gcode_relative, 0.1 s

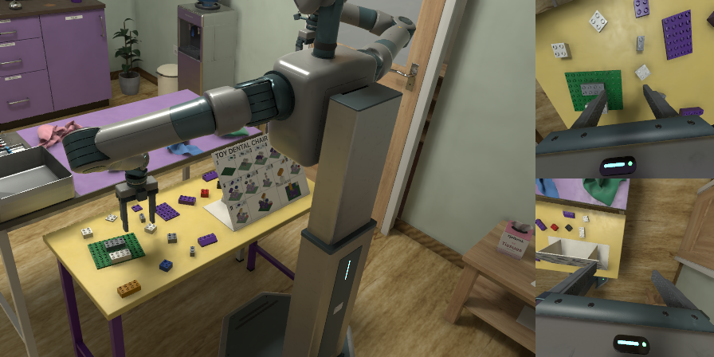R 445 -420 466, 0 0 -100, 0 -100 0, 128. L 417 400 76, 0 0 -100, -13 -99 0, 84. Base. Camera -763 1055 1134, 57 -62 -54, -69 -72 9

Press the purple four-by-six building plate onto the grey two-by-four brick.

T2 G91 G1 X10.4 Y-22.0 Z-0.8 A-0.4 B-0.1 C1.3 S84.3
